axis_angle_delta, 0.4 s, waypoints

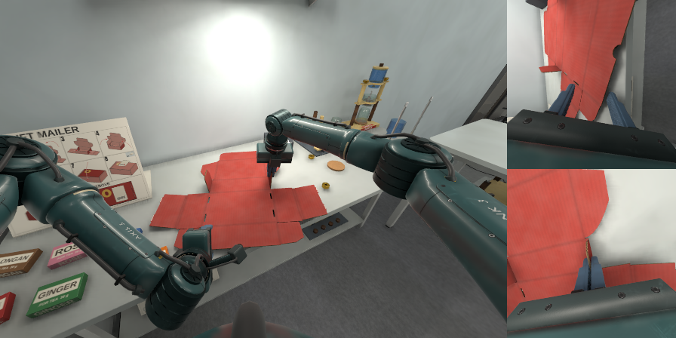R 634 -73 67, 18 4 -98, 3 -100 -3, 2. L 381 108 48, 77 2 -64, -64 -3 -77, 60. Base. Camera 116 -1 475, 80 -1 -60, -2 -100 0

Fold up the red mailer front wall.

right position: 0.0 0.0 1.0; rotation: -0.27 0.96 0.00 1.4; gripper: 0.0
left position: 0.0 0.0 -0.8; rotation: -0.32 0.79 0.52 0.3
base: 0.0 0.0 0.0
